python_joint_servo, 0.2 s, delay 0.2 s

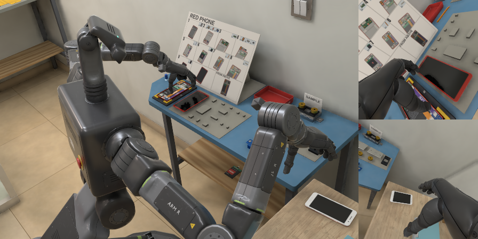R joints 51 77 -9 112 78 -94 24, 429 -425 248, 0 0 -100, 100 0 0, 96, tips 15 -12 123, 21 106 124, 4 106 125, -13 107 122, -28 104 102. L joints 56 83 -58 117 67 -52 27, 452 361 48, 0 0 -100, -98 21 0, 80, tips 15 1 124, 23 -94 125, 7 -95 125, -10 -40 66, -21 -39 60. Torso joints 225. Base. Camera -128 -988 993, 30 74 -60, 88 -45 -12
right.servo_j([0.894, 1.352, -0.161, 1.954, 1.366, -1.638, 0.410])
right.gripper.move(0.096)
right.move_thumb(0.015, -0.012, 0.123)
right.move_index(0.021, 0.106, 0.124)
right.move_middle(0.004, 0.106, 0.125)
right.move_ring(-0.013, 0.107, 0.122)
right.move_little(-0.028, 0.104, 0.102)
left.servo_j([0.984, 1.452, -1.010, 2.050, 1.165, -0.900, 0.476])
left.gripper.move(0.080)
left.move_thumb(0.015, 0.001, 0.124)
left.move_index(0.023, -0.094, 0.125)
left.move_middle(0.007, -0.095, 0.125)
left.move_ring(-0.010, -0.040, 0.066)
left.move_little(-0.021, -0.039, 0.060)
torso.move(0.225)
base.move(0.000, 0.000, 0.000)

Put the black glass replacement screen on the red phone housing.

left.servo_j([1.081, 1.416, -1.097, 1.967, 1.433, -0.851, 0.017])
left.move_index(0.024, -0.094, 0.125)
